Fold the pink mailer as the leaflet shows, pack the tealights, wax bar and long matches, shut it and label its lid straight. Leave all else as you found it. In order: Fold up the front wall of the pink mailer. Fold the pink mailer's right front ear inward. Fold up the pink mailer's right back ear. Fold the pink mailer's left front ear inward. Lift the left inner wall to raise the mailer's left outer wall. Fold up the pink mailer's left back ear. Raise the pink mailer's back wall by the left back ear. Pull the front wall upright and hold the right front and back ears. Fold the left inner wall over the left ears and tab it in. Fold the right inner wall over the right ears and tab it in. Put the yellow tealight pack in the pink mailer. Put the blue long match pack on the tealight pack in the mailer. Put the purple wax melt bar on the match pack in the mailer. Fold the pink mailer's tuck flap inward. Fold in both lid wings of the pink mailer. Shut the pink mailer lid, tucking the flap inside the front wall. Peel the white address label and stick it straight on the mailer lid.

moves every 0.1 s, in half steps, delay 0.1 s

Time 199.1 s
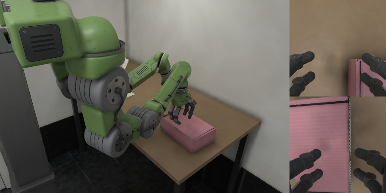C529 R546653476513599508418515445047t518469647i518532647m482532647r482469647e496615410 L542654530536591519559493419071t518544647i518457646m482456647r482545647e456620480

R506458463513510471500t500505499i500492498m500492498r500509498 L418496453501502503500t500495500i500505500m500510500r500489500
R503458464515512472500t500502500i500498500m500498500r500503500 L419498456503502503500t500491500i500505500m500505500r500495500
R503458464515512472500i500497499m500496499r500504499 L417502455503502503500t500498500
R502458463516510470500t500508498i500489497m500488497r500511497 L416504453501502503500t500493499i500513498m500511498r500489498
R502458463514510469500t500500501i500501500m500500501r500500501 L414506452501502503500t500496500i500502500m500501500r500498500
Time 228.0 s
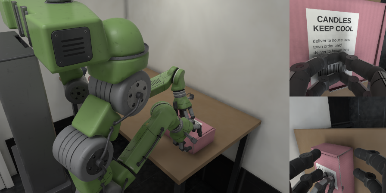C529 R549650433552574542437567460050t518467647i518533647m482533647r482467647e470631352 L552666478523593471557463427000t519507647i518495644m482497645r482508648e468622467

L486424513502500501500t500501497i500499499m500499498r500496495
L467420528506500505500t500516500i500483502m500482501r500513499
L448438547512500511500t500517500i500477503m500476502r500520500
L436456561516500513500t500518501m500479502r500519501
L431464568517500516500i500488501
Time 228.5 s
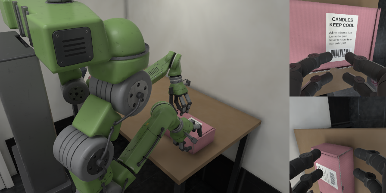C529 R549650433552574542437567460050t518467647i518533647m482533647r482467647e470631351 L544649486519595477559470425025t519521646i518480646m482480646r482520647e467616469

L431466568518500516500m500495500
L431466568518500516500r500502500
L443472554515500515500
Re500502500 L470486527e486456497
hold
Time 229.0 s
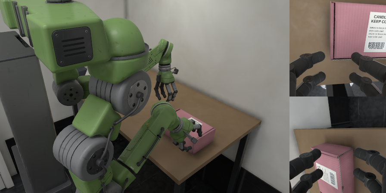C529 R549650433552574542437567459050t518467647i518533647m482533647r482467647e470631352 L528641503507599491562489422040t519528647i518472647m482472647r482528647e462606471

L498498499
hold
hold
hold
hold
R495498497
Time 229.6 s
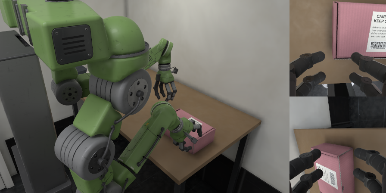C529 R549650433552574542437567460050t518467647i518533647m482533647r482467647e470631352 L528641503506599491562489422040t519528647i518472647m482472647r482528647e461602470

hold
hold
hold
L497500501
hold
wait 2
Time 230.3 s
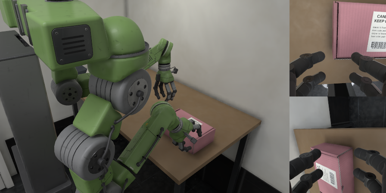C529 R549650433552574542437567460050t518467647i518533647m482533647r482467647e470631351 L527641503506599491562489422040t519528647i518472647m482472647r482528647e461602470

hold
hold
hold
hold
hold
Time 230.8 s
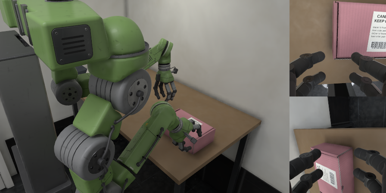C529 R549650433552574542437567460050t518467647i518533647m482533647r482467647e470631351 L527641503506599491562489422040t519528647i518472647m482472647r482528647e461602470

hold
hold
hold
hold
hold
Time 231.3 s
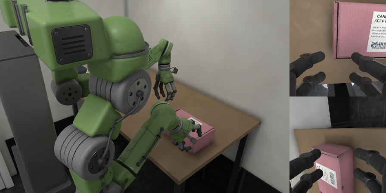C529 R549650433552574542437567460050t518467647i518533647m482533647r482467647e470631351 L527641503506599491562489422040t519528647i518472647m482472647r482528647e461602470

done
